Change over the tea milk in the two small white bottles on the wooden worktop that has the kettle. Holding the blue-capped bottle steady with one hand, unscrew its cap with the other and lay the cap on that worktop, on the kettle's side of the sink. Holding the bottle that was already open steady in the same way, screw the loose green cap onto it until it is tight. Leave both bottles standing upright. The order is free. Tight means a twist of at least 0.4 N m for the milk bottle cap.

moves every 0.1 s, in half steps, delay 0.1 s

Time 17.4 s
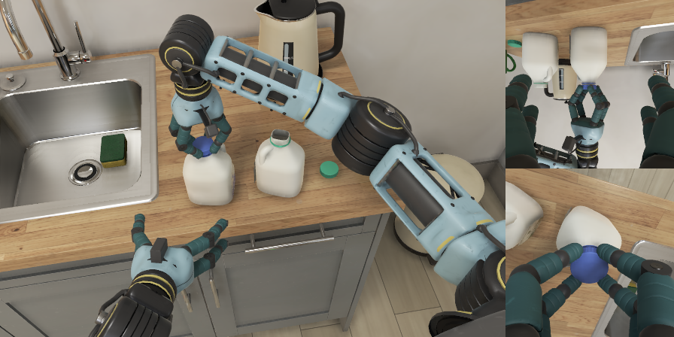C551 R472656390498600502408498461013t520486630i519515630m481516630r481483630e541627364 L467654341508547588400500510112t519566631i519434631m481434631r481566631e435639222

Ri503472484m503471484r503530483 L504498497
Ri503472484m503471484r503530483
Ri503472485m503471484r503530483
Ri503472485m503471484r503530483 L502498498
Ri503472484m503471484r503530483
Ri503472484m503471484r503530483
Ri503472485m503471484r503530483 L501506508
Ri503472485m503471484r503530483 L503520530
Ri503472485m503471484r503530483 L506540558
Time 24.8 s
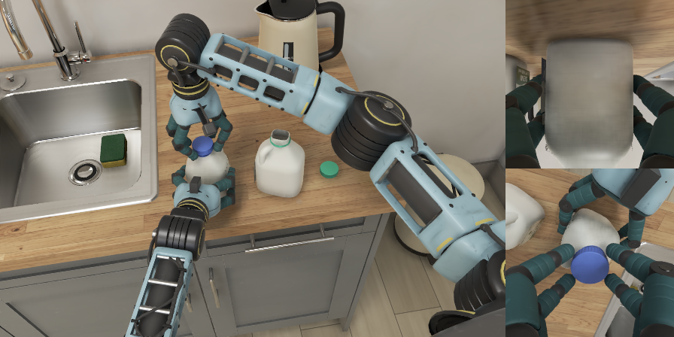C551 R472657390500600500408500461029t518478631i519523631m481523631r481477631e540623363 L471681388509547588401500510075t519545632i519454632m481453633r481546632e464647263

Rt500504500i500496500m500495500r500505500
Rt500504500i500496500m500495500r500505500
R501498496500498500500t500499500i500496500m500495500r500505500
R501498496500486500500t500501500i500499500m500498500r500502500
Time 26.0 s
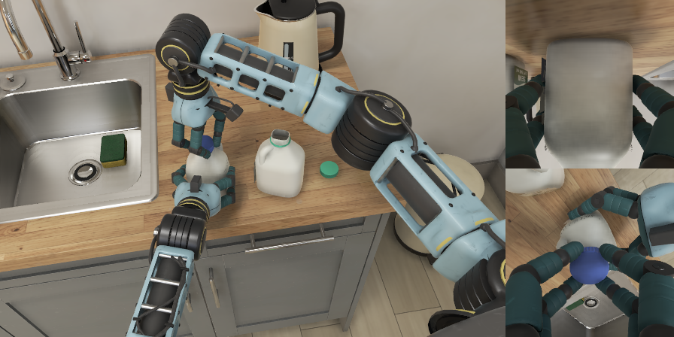C551 R472657390500600499461499408014t521486629i519517630m481513629r481485630e541623363 L471681388508547588400499509075t519545632i519454632m481453633r481546632e464647263

R503494495502360500500i500472485
R501494496500360500500
R501494496500360500500
R501494496500362500500
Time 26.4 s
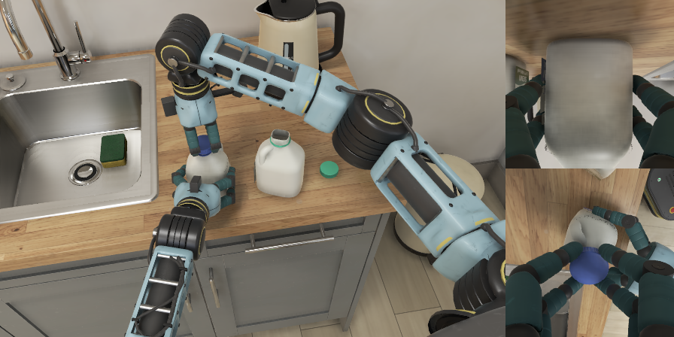C551 R472657390500600500537500407014t521486629i519516630m481513629r481486630e541623363 L471681388508547588400499510075t518545632i519454632m481453633r481546632e464647263

R501494496500362500500
R503494495500362500500
R501494496500362500500
R501494496500362500500i501472485m501476487r501527485
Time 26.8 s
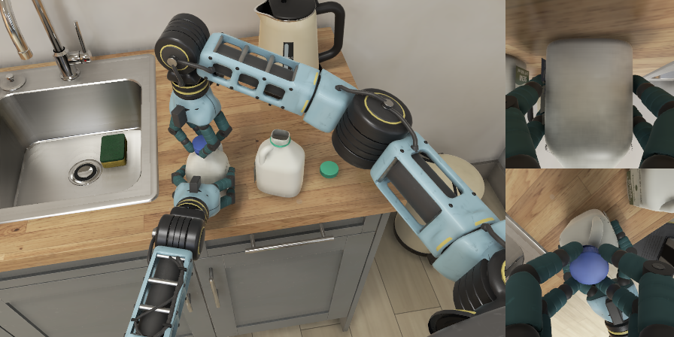C551 R472657390500600500591499459014t521486629i519516630m481513629r481486630e541622363 L471681388509547588400500510075t518545632i519454632m481453633r481546632e464647263

R501492496500362500500i501472485m501476487r501527485
R501492496500362500500i502472485m502476487r502527485
R501492496500362500500i502472485m502476487r502527485
R501492496500362500500i502472485m502476487r502527486
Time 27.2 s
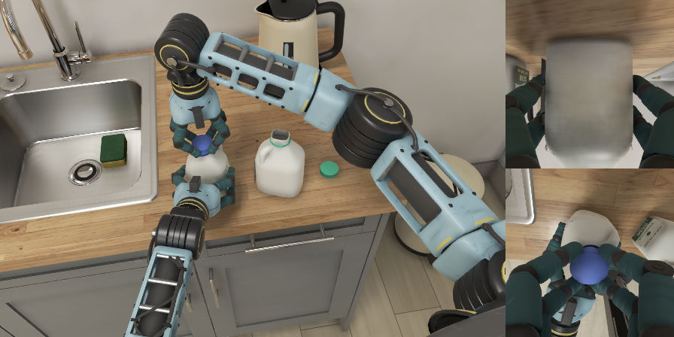C551 R472656390501600500594500534014t521486629i519516630m481513630r481486630e541622363 L471681388509547588400500510075t519545632i519454632m481453633r481546632e464647263

R503492495500362500500i502472485m502476487r502527486
R503492495500362500500i502472485m502476487r502527486
R503492495500362500500t496516493i502472485m502476487r502527485
R501492496500362500500i502472485m502476487r502527485
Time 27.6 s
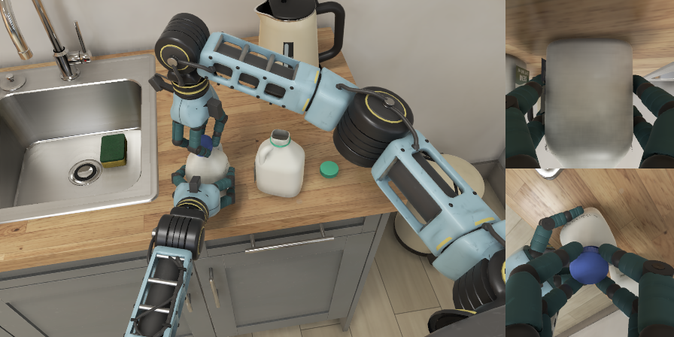C551 R472656390500600500544500590014t521486629i519516630m481513630r481486630e541622363 L471681388509547588400500510075t519545632i519454632m481454633r481546632e463647263

R501492496500362500500i502472485m502476487r502527485
R501490496500362500500t497516492i502472485m502475487r502527485
R501490496500364500500i502472485m503475487r502527485
R501488496500372498500i503472484m503475486r503527485
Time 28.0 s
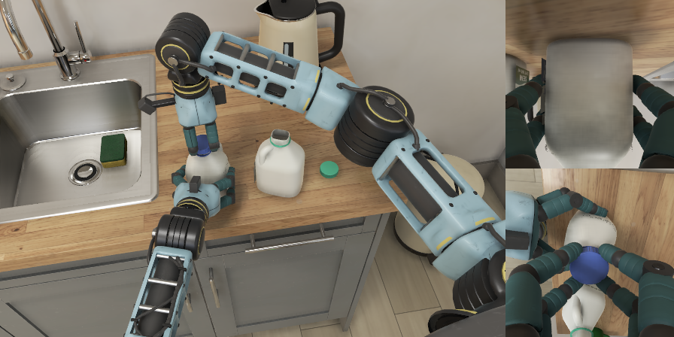C551 R472656390500600500469500595015t520486630i519516630m481514630r481486630e541621364 L471681388509547588400500510075t519545632i519454632m481454633r481546632e463647263

R503488493500390498500i503472484m503475486r503527485
R503482493500424500500i503472484m503475486r503527485
R503480493i503472484m503475486r503527485
R501486496i503472485m503475487r503527485
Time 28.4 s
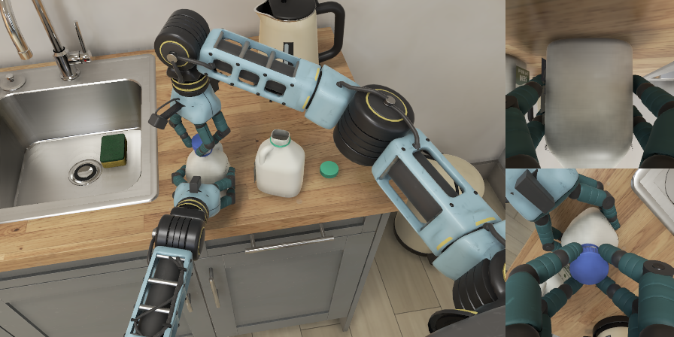C551 R472654390500600500422500563014t520486629i519516630m481514630r481486630e541620363 L471681388509547588401500510075t519545632i519454632m481453633r481546632e463647263

Ri503472485m503476487r503527485
Ri503472485m503476487r503527485
Ri503472485m503475487r503527485
Ri503472485m503475487r503527485
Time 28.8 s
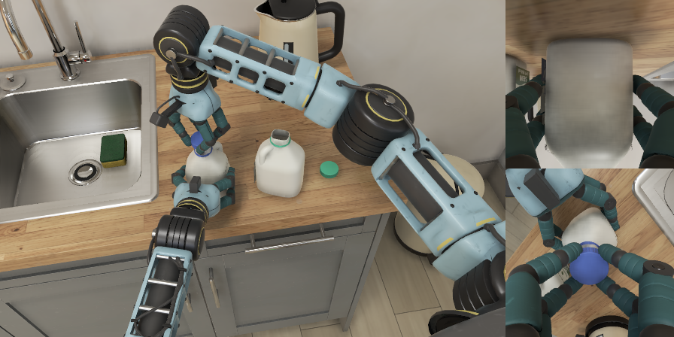C551 R472653390500600500420500560014t520486629i519516630m481514630r481486630e540620363 L471681388509547588401500510075t519545632i519454632m481454633r481546632e464647263

Ri503472485m503475487r503527485
R503490495i503472485m503476487r503527485 Lt500496500i500508500m500507500r500492500
R501474496i503472485m503476487r503527485 Lt500501500i500501500m500501500r500501500
R514464510500502500500i503472485m504476487r503527485 Lt500502500i500498500m500498500r500502500
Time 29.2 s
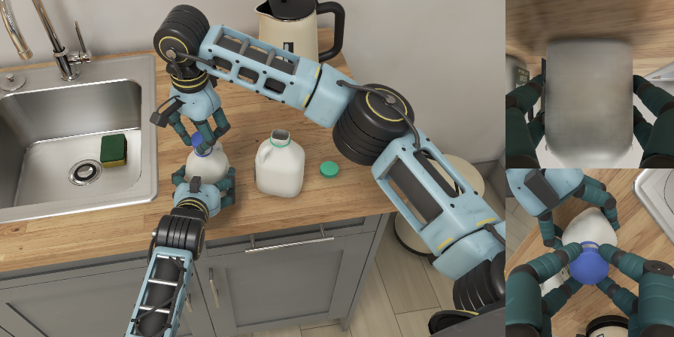C551 R472653390500600500420500560014t520486629i519516630m481514630r481486630e540620363 L471681388509547588401500510076t519546632i519453632m481453633r481547632e464647263

R536466532500508500500i504472485m504475487r504527485 Lt500504500i500496500m500496500r500504500
R559486558500514500500i504472485m504475487r504527485 Lt500512500i500488500m500488500r500510500
R578510579500520500500i504472485m504476487r504527485 Lt500518500i500481499m500481499r500518499
R585530588502524498500i504472485m504476487r504527485 Lt500516499i500485499m500485499r500515499
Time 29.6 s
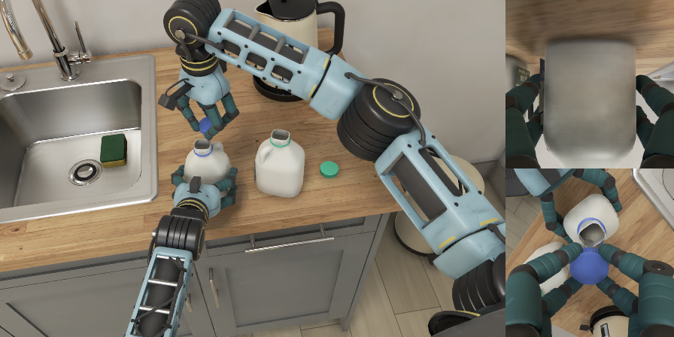C551 R477648396499600500423500564014t520486629i519516630m481514630r481486630e542617363 L472681388509547588401500510092t519554632i519446633m481446633r481554632e464647263

R586546590502524498500i504472485m504476487r504527485 Lt500508499m500492499r500509499
R583558588502524498500i504472485m504476487r504527485 Lm500498499
R581568585500522500500i504472485m504476487r504527485
R579578575500522500500i504472485m504476487r504527485
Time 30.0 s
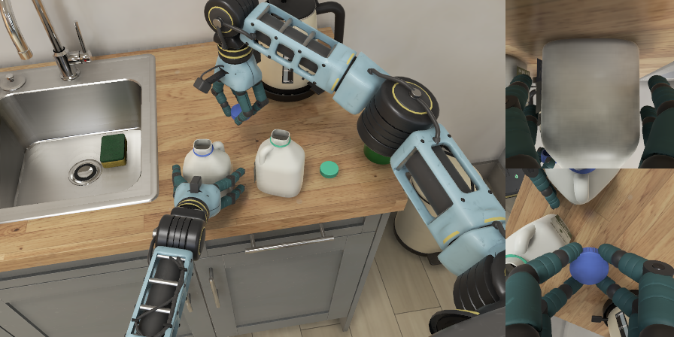C551 R491656411500600500432501574014t520486629i519516630m481514630r481486630e550620367 L472681388509547588401500510112t519566631i519434631m481434632r481566631e464647263

R581586563502522500500t496516493i504472485m504476487r504527485
R584594546502522500500i504472485m504476487r504527485 L501492486
R585600529502522500500i504472485m504476487r504527485 L500486467
R576604517500520500500i504472485m505475487r504527485 L495472442
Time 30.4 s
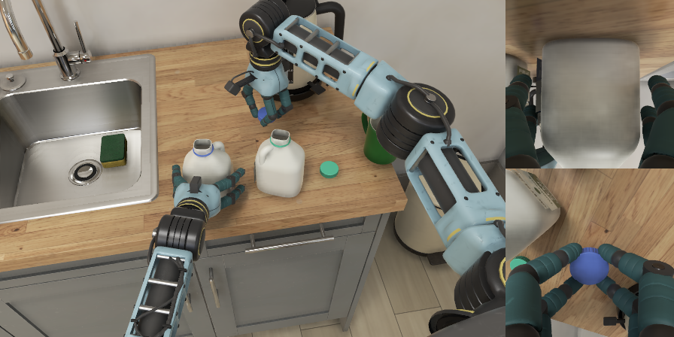C551 R504671422500600500442500581015t520485630i519516630m481514630r481486630e559626370 L472681387509547588401500510112t519566631i519434631m481434631r481566631e463647263

R562608505500516500500i504472485m505475487r504527485 L493458416
R543598500i504472484m505475487r505527485 L498446399502502500500
R524580498500506502500i505472484m505475487r505527485 L508438391502504500500e423482412
R512552498i505472484m505475487r505527485 L540446407506510499500
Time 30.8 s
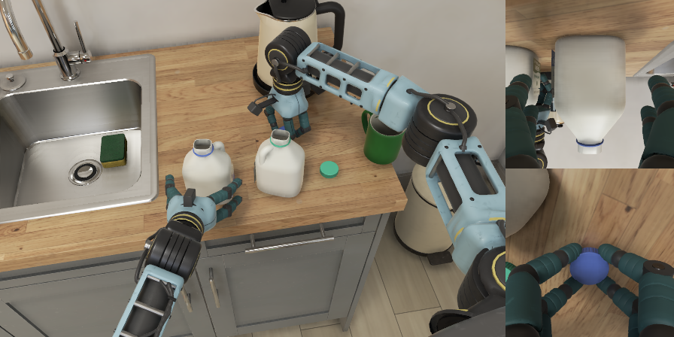C551 R514688423501600500449501586015t520485630i519516630m481514630r481486630e570634372 L471675375509547588401500510112t519566631i519434631m481434631r481566631e452646253

R506528497i505472484m505475487r505527485 L578464437510516498500
Rt497514494i505475487m505479490r505524488 L610484466513520496500
Rt498511495i505479489m505482491r505520490 L627496485515524495500
Rt497513494i505476487m505479489r505523488 L625500495515524495500
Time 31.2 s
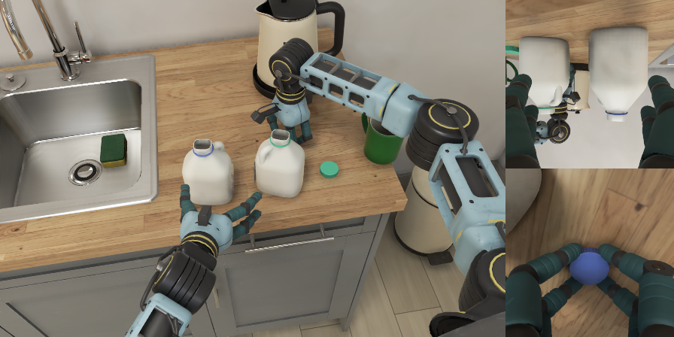C551 R514692423500600500450500587015t520485630i519516630m481514630r481486630e572636372 L482669365516542589402500518112t519566631i519434631m481434631r481566631e445647244

Rt497515493i505473485m505476488r505525486 L617500497514522497500
Rt497516493i505471485m505475487r505526486 L591500498510518498500
Ri505471484m505475487r505526486 L557500498
Ri505471484m505475487r505526486
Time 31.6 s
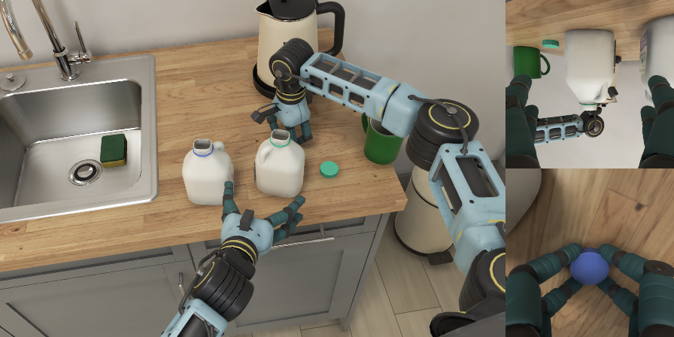C551 R514692423499600500450500587015t520485629i519516630m481514630r481486630e571636372 L500669364527535590404500529112t519566631i519434631m481434631r481566631e449653247

Ri505471484m505475487r505526486 L508500497502502500500
Ri505471484m505475487r505526486
Ri505471484m505475487r505526486
Ri505471484m505475487r505526486
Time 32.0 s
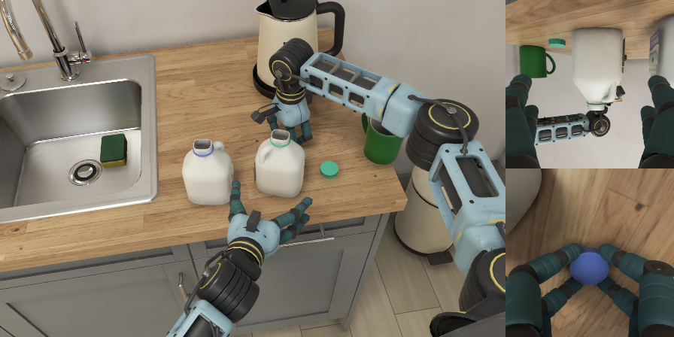C551 R514692423500600500450500587015t520485629i519516630m481514630r481486630e571636372 L502669364528534590405500530112t519566631i519434631m481434631r481566631e450653248

Ri505471484m505475487r505526486
Ri505471484m505475487r505526486
Ri505471484m506475487r505526486 L500500502
Ri505471484m506475487r505526486
Ri505471484m506475487r506526486 L500500502
Ri505471484m506475487r506526486
Ri505471484m506475487r506526486
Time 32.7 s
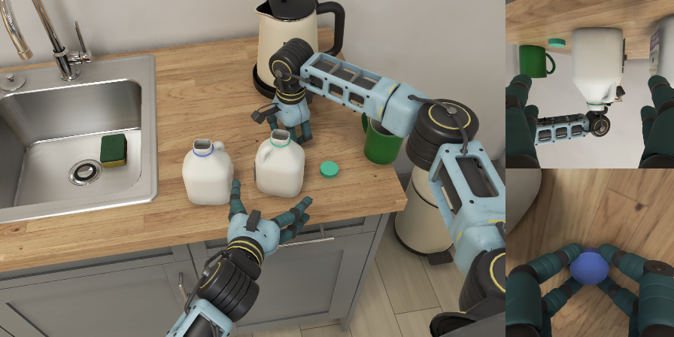C551 R514692423500600500450500587015t520485629i519516630m481514630r481486630e571636372 L502669365528534590405500530112t519566631i519434631m481434631r481566631e450653248

Ri506471484m506475487r506526486
Ri506471484m506475487r506526486
Rt498513495i503478489m503481491r503520490
R504502499t499504498i502492497m502493497r502507497
Rt500499500i500501500m500501500r500499500
Rt500497500i500503500m500503500r500497500
R502502498t499495500i500504500m500505500r500495500
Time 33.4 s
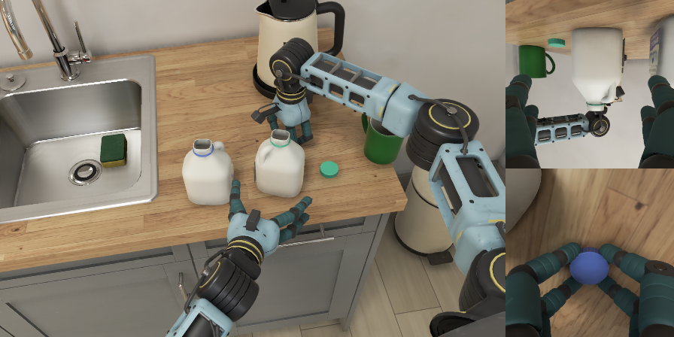C551 R515692423499600500450500587018t520484630i519518630m481515630r481485630e571636372 L502669365528534590405500530112t519566631i519434631m481434631r481566631e450653248

Rt499481501i500518501m500520501r500480501
R501498496t499476501i500524501m500526501r500474501
R502486498t498475500i500525500m500527500r500473500
R500468498t498482499i500520499m500522499r500478499
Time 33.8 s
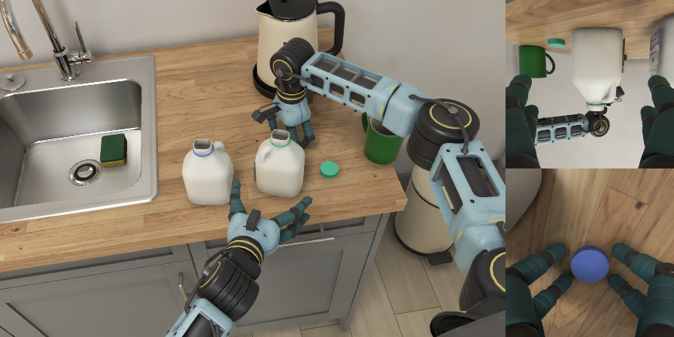C551 R515692423499600500450500587053t519465631i519534631m481532631r481468631e572636372 L502669365528534590405500530112t519566631i519434631m481434631r481566631e450653248

R495432497500510500500t499498501i500507500m500508500r500493500
R493402493502520500500t500506501i500496501m500496501r500504501 L501498496
R488382490502532500500t501509501i500492501m500492501r500508501
R486376488500540498500i500492501m500492501r500507501
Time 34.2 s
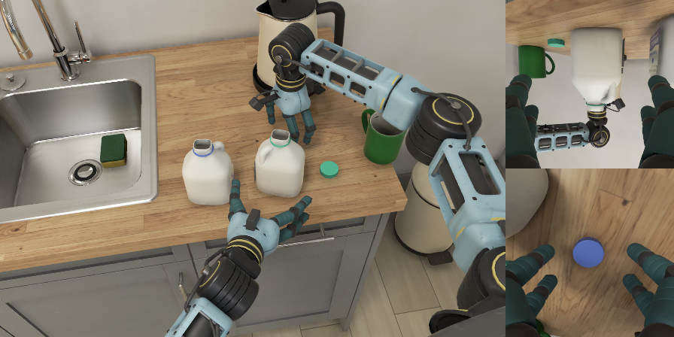C551 R514682423500600500456500590068t518459631i519543631m481543631r481457631e571633372 L502669365528534590405500530112t519566631i519434631m481434631r481566631e450653248

R485380484500544498500
R484386477500546500500
R484394468500546500500i500499500m500499500
R486402456500546500500
